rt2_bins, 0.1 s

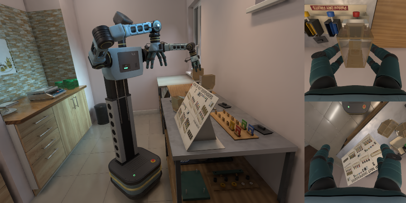R 411 -18 403, 0 0 -100, 0 100 0, 112, tips 19 -66 131, 19 66 131, -19 66 131, -19 -66 131. L 340 621 285, 19 18 -97, -69 72 0, 52, tips 19 34 130, 19 -34 131, -19 -34 131, -19 34 131. Base. Camera 1103 -774 494, -68 67 -30, 72 69 -9

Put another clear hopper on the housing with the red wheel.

0 128 128 128 128 128 128 0 128 128 128 128 128 128 128 128 128 128 128 128 128 128 127 128 128 128 172 128 128 128 128 128 128 128 128 128 128 128 128 128 128 128
